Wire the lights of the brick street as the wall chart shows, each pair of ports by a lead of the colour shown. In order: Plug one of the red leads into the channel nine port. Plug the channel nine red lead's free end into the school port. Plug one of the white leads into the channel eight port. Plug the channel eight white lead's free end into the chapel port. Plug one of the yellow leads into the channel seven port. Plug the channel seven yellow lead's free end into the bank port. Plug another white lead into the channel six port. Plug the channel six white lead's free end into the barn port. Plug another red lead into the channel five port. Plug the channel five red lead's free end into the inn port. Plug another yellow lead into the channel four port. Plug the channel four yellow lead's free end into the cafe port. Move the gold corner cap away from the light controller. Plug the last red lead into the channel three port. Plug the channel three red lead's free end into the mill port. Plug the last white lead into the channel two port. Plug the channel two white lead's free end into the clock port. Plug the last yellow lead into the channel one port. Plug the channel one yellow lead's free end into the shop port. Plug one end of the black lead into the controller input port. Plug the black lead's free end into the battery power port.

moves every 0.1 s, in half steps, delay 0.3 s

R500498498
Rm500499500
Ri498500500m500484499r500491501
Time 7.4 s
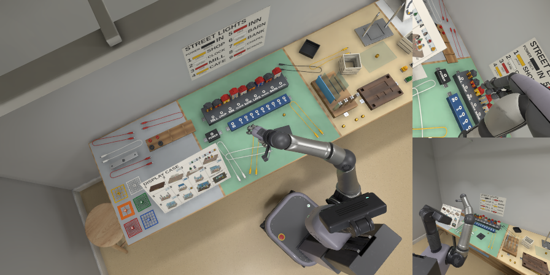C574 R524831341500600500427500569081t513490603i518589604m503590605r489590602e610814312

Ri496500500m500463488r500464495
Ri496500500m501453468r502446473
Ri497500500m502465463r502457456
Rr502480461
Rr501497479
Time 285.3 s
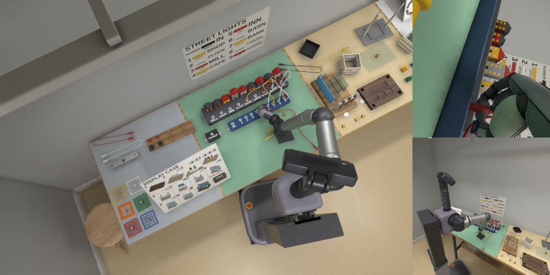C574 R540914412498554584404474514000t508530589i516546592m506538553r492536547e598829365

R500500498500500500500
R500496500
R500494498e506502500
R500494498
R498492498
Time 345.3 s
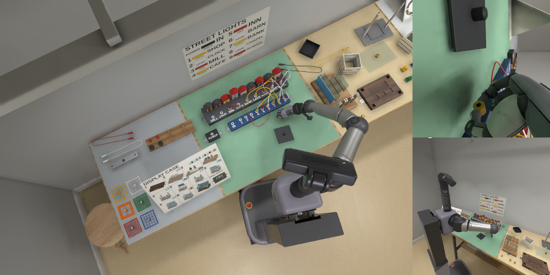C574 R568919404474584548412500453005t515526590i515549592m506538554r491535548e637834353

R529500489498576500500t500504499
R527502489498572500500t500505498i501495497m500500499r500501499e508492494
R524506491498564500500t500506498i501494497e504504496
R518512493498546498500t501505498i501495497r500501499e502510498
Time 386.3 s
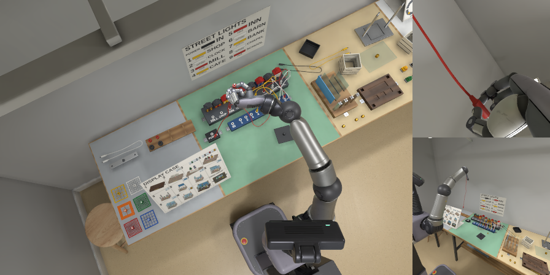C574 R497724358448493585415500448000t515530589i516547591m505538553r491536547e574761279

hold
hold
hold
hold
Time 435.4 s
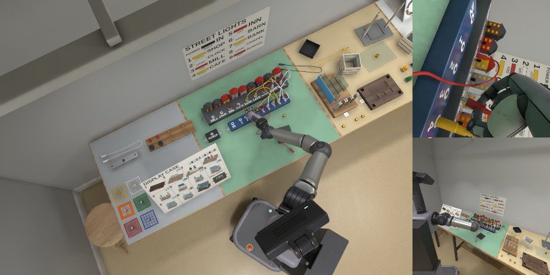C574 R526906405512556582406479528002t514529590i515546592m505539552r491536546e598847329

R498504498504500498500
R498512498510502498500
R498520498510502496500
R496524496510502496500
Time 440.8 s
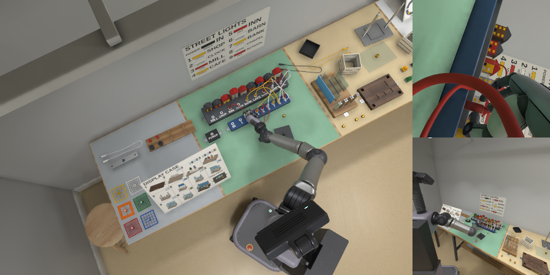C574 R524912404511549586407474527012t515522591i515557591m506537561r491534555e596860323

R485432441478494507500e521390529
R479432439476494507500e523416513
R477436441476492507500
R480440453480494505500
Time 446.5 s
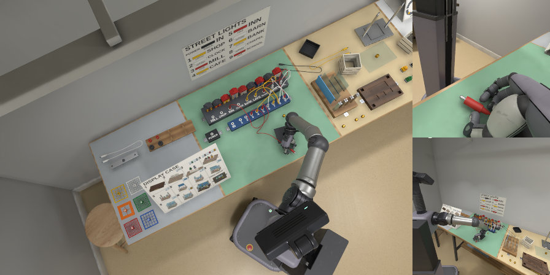C574 R579924347541581458428500430010t514523590i514556591m506536562r491534556e592839334

Rt500503500i501495500
Ri501495500
Rt500502500i501495500
Rt500498500i500499500
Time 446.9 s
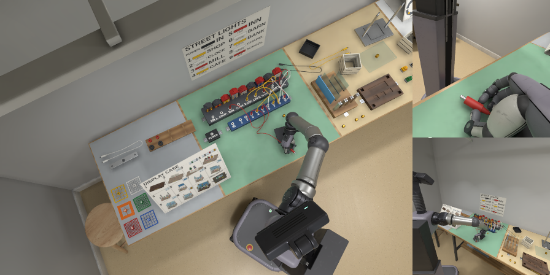C574 R580924347541581458428500430005t515526590i515552591m506536562r491534556e592839334

Rt500508496i501492495m500500499r500500498
Rt502516491i503485489m500500497
Rt503521487i505481486r501500497
R502502498t503520488i504482487m500500497
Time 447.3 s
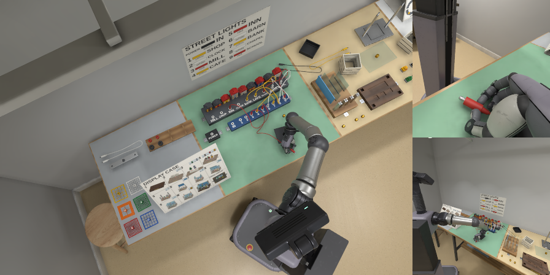C574 R579924347540581458428500430003t515526590i516548592m506536562r491534556e592839334

R502494498m500500497
R502484500t503520488r500500498
R502464500t503521487i505481486m500500497r500500498
R498448498t502517490i503483489r500500498
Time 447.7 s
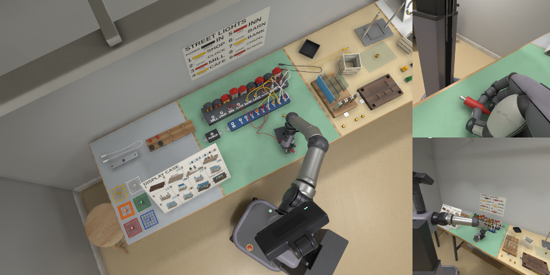C574 R579924347540582458429500430000t515529590i516547591m506536558r492534554e592839334

R498448496t502513494i503487493m500500498r500500498
R498458496t501510496i502490495m500500498r500500498
R498476498498500500500t501510495r500500498
Rm500501498r500501498
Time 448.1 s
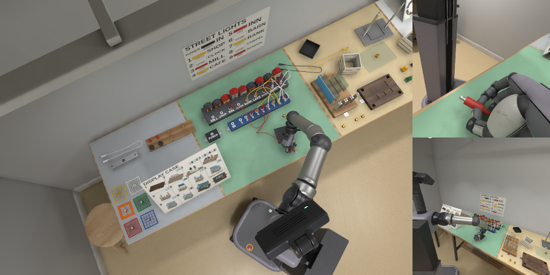C574 R580919347541581458429500430000t515529590i516546591m506536555r492534551e594835334

hold
hold
R494484502504502504500r500501499
R486468505508504508500
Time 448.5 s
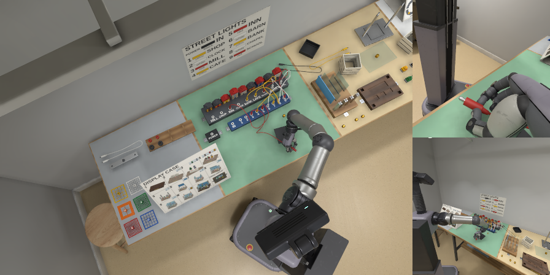C574 R580915347541581458429500430001t514528590i516547592m506537553r492535549e596831333

R471442513517508517500
R457420518525510525500
R443404523534514534500t501512494i502489493r500501499
R433400529540518538500t502514493i503487492
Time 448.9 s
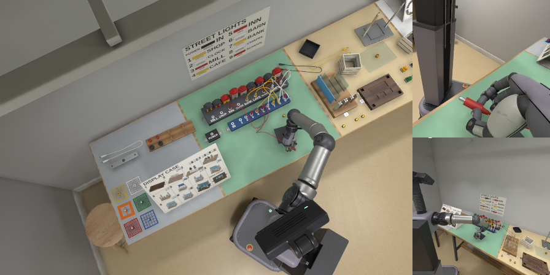C574 R579913348539582459428500431001t514528590i516547592m506537552r492536548e596829333

R424404533546520542500t502516491i503485490e534414456
R420414534550522542500t503518489i503483488
R416422536552522544500t503520488i504482487
R414430538554524543500t504522486i505481485
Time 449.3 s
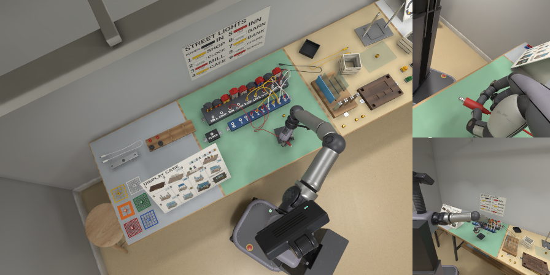C574 R568897353519595475423499437001t514528590i516546592m506537552r492537547e602815329

R414438538556524543500
R412446538558526541500t504521486
R410452538560526539500
R410458538560526537500
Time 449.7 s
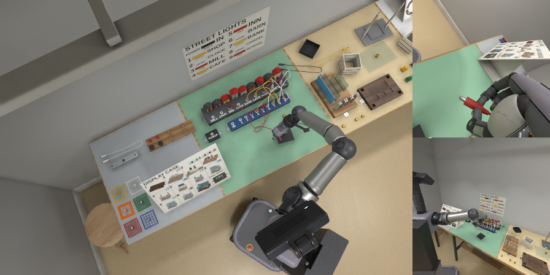C574 R554885360493600503416496446000t514529590i516546591m506537552r492537547e608804321

R410464540562526537500
R408470540562528535500
R404478542563530531500
R400484543561530529500
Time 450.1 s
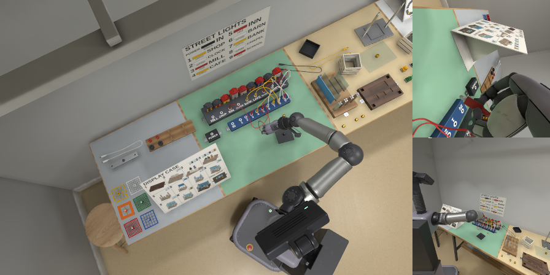C574 R539877367475589538410493457000t515529590i516546591m506537552r492537547e613804315

R390490547551532524500
R379498552541534520500e434562579
R367510556525534515500e408570590
R361526560512536511500
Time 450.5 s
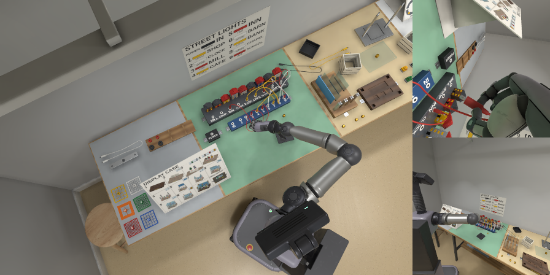C574 R523873376470565569405489470000t515529590i516546591m506537552r492537547e614811316

R359542562502536508500
R359556560498534508500
R363572558496532506500
R369586552496530504500
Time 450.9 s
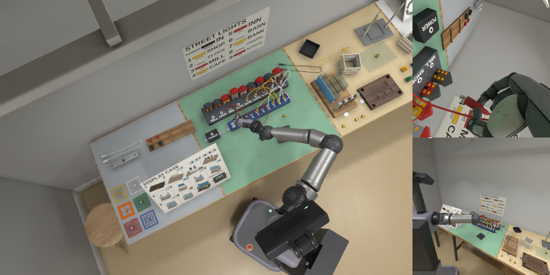C574 R502874386479552583402483487000t515529590i516546591m506537552r492537547e602822330

R386598545496526502500e353598509
R404602536496522502500
R431588525
R453566514498510500500
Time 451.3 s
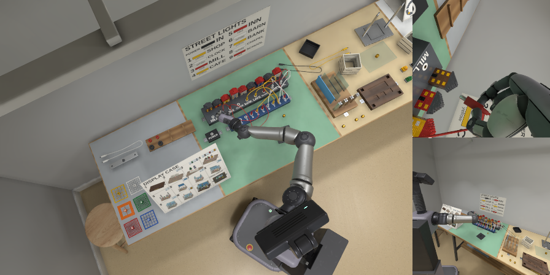C574 R481886396493554584402480505000t515529590i516546591m506537552r492537547e579839339

R474540505
hold
Rt503517489i504484489
Rt502513493i503488493m500501499r500500499
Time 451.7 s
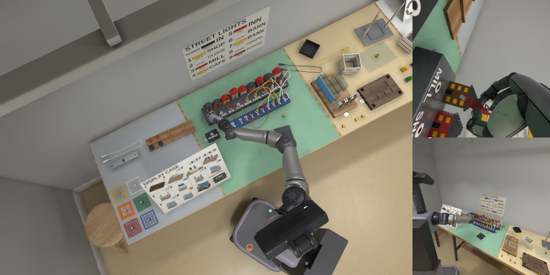C574 R470899400500556583403479514000t515529590i516546591m506537552r492537547e560850337

Rt502510495i502490495
hold
R500500498502500500500m500500501r500500501
R500506498504500500500
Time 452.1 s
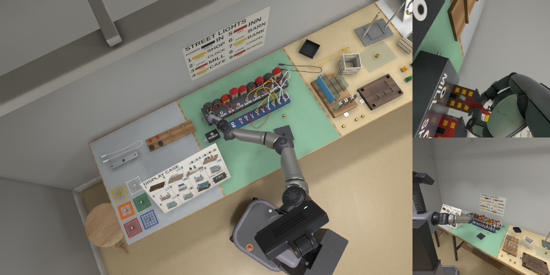C574 R470901401501556583403480515001t515529590i516546592m506538552r492537546e557852337

R500512500508502498500
R500520500510502498500
R500524500510502498500
R500524498
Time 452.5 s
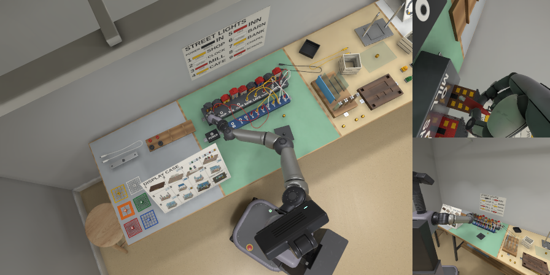C574 R469901401501555584403479514002t515528591i516546592m506538552r492537547e557852337

R500518498
R500514498
R500510498
R500508498
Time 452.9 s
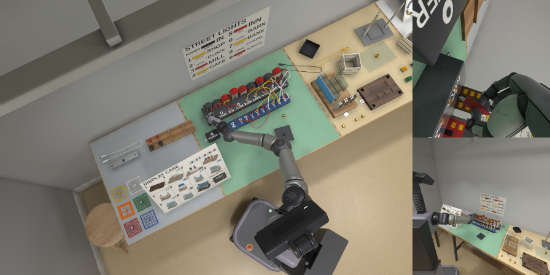C574 R469905401502551586403479514002t515528591i516546592m506538553r492537547e555855335

hold
Rt502513493i503488492
Rt502515492i503486491
Rt502517490i503485489
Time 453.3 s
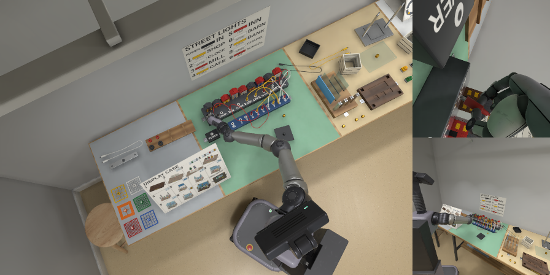C574 R469907401502550586403479514002t515528590i516546592m506538553r492537547e554856335

Rt503519489i504483488
Rt503521487i504482486
R500502498t504521486i505481485
R500504498502500498500
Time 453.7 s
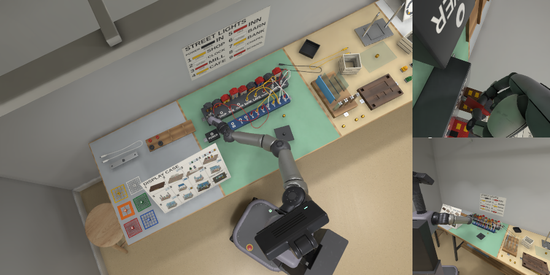C574 R469907401502551586403479514001t514529590i516546592m506538553r492537547e554856334

R500506498i505481485
R498506496
R494508494500500498500
R492512492
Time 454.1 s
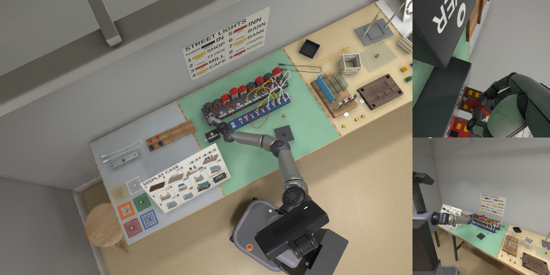C574 R470907401502550586403479514001t514529590i516546592m506538553r492537547e554856334

R490514492
R492518492500500500500
R494520494
R496522496500500502500
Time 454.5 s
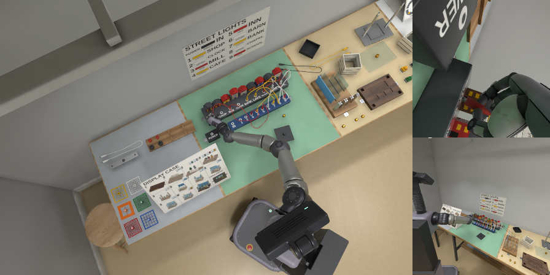C574 R469907401503550587403480515001t513529590i516546592m506538553r492537547e553857334

R498522496
R500522496500500502500
R500518498500500502500
R500520498e498516492
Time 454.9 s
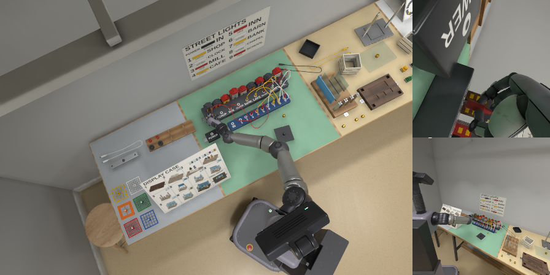C574 R468909400502549587403479515000t511529590i516546592m506538553r492537547e552857334

R500520500500500502500
hold
R500520500
hold
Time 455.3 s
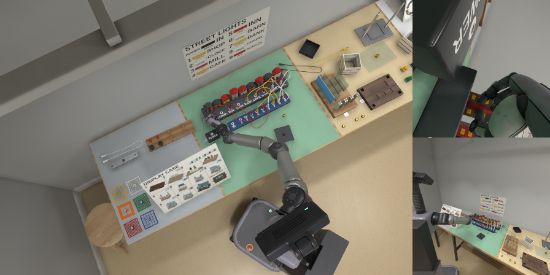C574 R468909400502549587404477515000t511530590i516547592m506538553r492537547e552859333

hold
R500510498
R498500498500500500500
R498496498
R498494498
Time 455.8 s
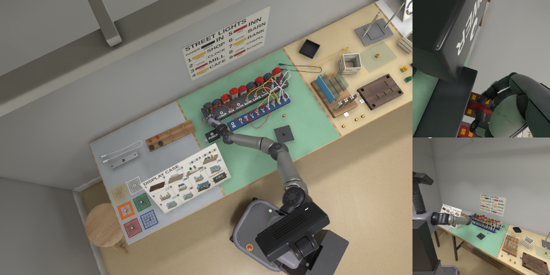C574 R468910400501549587404476515000t510530589i515547592m506538553r492537547e552860332

R498492498
R498492498
hold
hold
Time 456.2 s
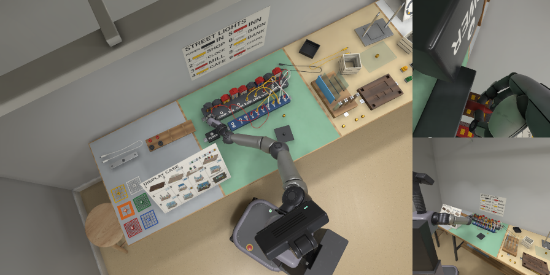C574 R468909400501549587404476515000t511529590i516546591m506538553r492537547e553859333

Rt504517490i503485490
R500498498t501506497i501494497
Rt500499500i500501500
R500498498t500498500i499502500
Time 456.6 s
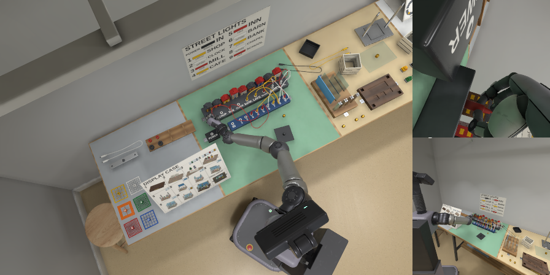C574 R468909400501549587404476515001t512529590i516546591m506538553r492537547e553859333

R500492494t501497500i500503500
R500482490496498500500t500496500i499504500
R499464482490498502500t501494500i499508500m500499504r500498504
R497446476484496503500t502498500m500498506r500497505
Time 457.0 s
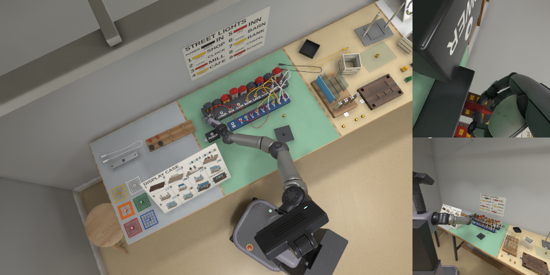C574 R468909400501549587404476515004t511527591i515547592m506538553r492537547e553859333

R497420474474494505500m500498506r500498506
R497402474466490504500i500501500m500500505r500499505e543434528
R497406478468490505500t501501500m500500504e539440522
R497424482474492505500
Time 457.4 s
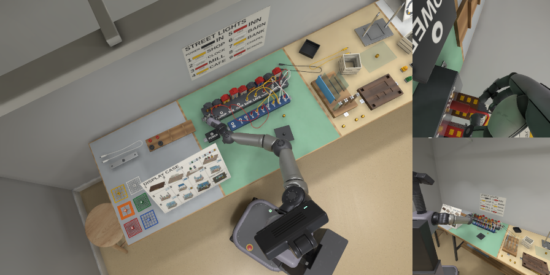C574 R468903397499554584404476515012t513522591i514555592m506537557r492534551e556856335

R499452488r500500501
hold
hold
hold
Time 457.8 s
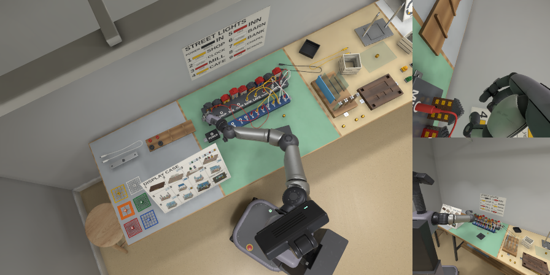C574 R467889394494567574404476515011t514523591i514556592m506536562r492534555e562846339

hold
R498484498
R498462498
R500426498
R500392498
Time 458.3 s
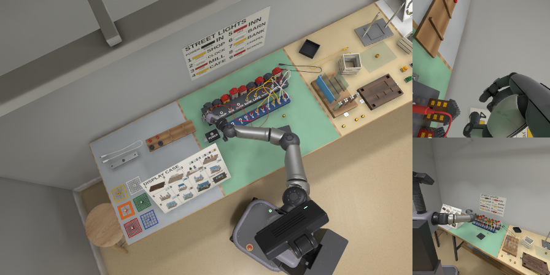C574 R467888393494569572404476515011t514523591i514556592m506536562r492534555e563844339

R500362498
R500344496e508430510
R500344496e504428508
R500354496e502434506
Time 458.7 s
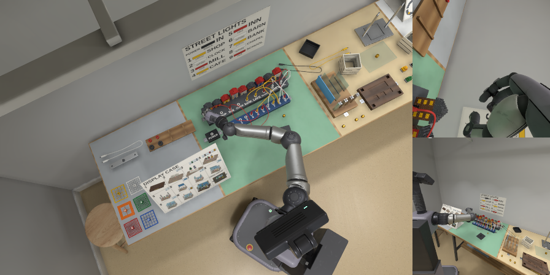C574 R467878394494569573404476515011t514523591i514556592m506536562r492534555e564840341

R502384498
R502418498
R502452498e498476500
hold
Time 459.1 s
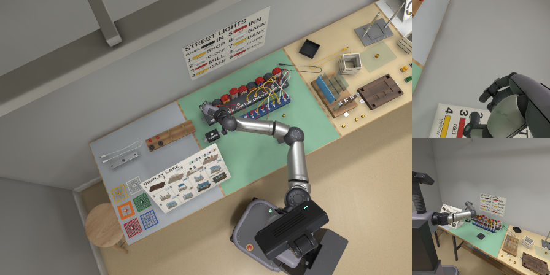C574 R467853393494569573404476515011t514523591i514556592m506536562r492534555e565829342

hold
hold
R500498498500500500500
hold
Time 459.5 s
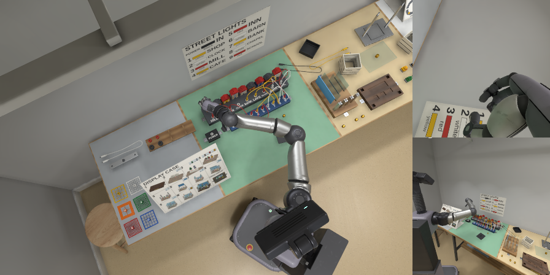C574 R467843394494569572404476515011t514523591i514556592m506536562r492534555e565824342

hold
B503502503
B511509511
B522518522
B533527532
B540533539
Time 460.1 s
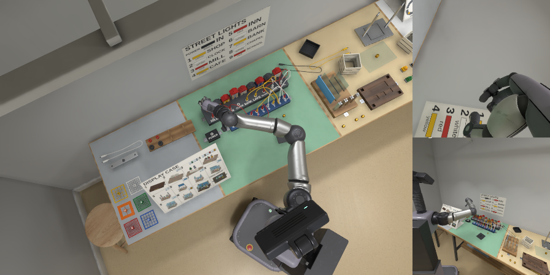C574 R467843393493569572404476514011t514523591i514556592m506536562r492534555e564824342

B544537543
B545537544
B542535542
B536529536
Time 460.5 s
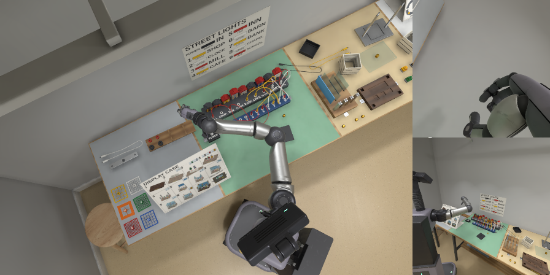C574 R442842384488569572403476507011t514523591i514556592m506536562r492534555e537824340

B527522527
B516513516
B507505506
B508502501
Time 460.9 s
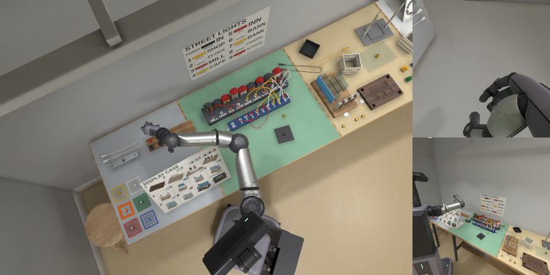C574 R397843364479569570403476495011t514523591i514556592m506536562r492534555e501824333

B518505500
B531509500
B542512501
B550515501
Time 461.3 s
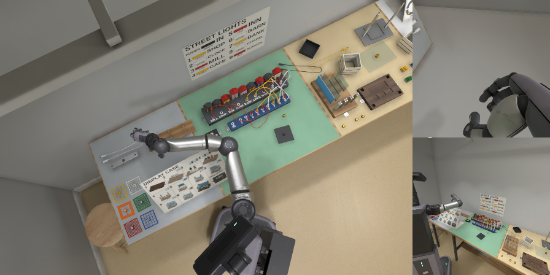C574 R385842357476569569403476491011t514523591i514556592m506536562r492534555e491824331

B556517501
B560517501
B562518502
B562518502
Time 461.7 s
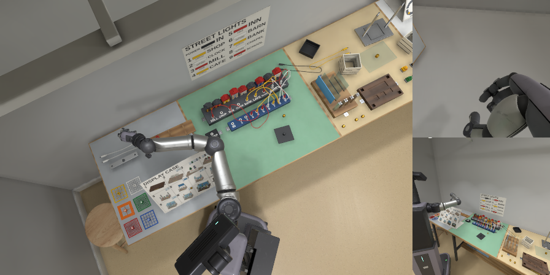C574 R366843357476569569403476491011t514523591i514556592m506536562r492534555e473824331

B560518501
B555516501
B548514501
B540512501
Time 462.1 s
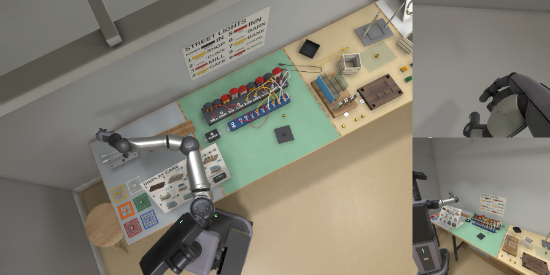C574 R341843358476569568403476490011t514523591i514556592m506536562r492534555e445824332

B530509501
B519505501
hold
hold
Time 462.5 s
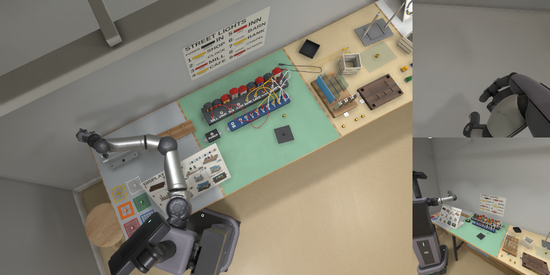C574 R314843358476569568403476490011t514523591i514556592m506536562r492534555e422824332

hold
hold
hold
hold
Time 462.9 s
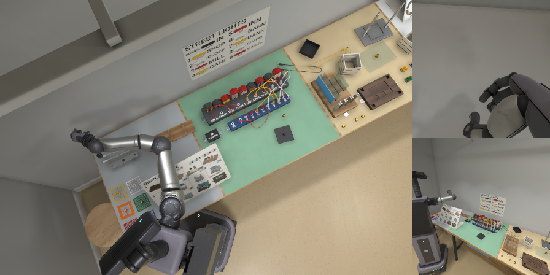C574 R309843358476569568403476490011t514523591i514556592m506536562r492534555e417824333

R500498498
hold
hold
hold
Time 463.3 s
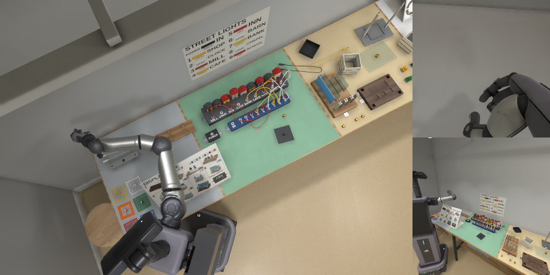C574 R309843358476569568403476490011t514523591i514556592m506536562r492534555e417824332

hold
Re502482498
Re504466498
Re502458498
Re502450496
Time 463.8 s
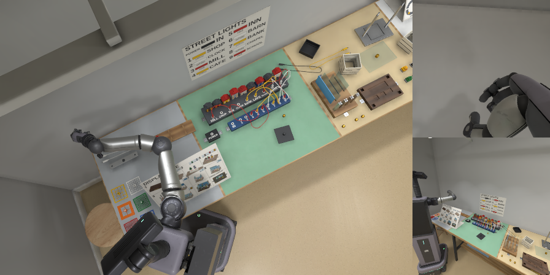C574 R309843358476569568403476490011t514523591i514556592m506536562r492534555e417824332

Re500446494
R500500496e498442490
Re497442488
Re495440484
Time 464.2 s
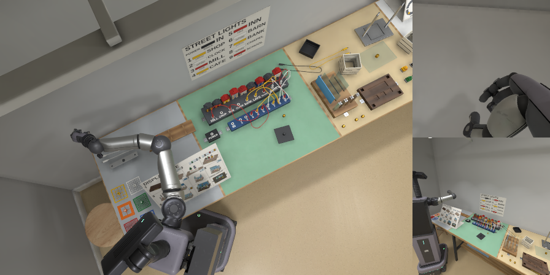C574 R309843358476569568404476490011t514523591i514556592m506536562r492534555e417818332

Re493436480
Re489432475
Re485428469
Re480430465
